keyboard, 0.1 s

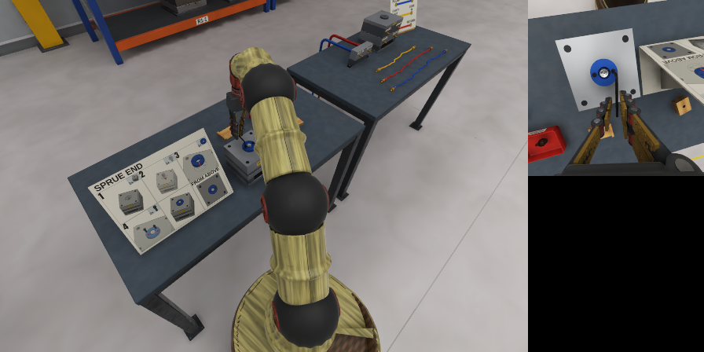R -107 724 798, -12 99 -9, -82 -14 -55, 16. Camera 909, 0 79 62, 100 0 0

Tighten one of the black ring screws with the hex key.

> a1 r1 i1 l1
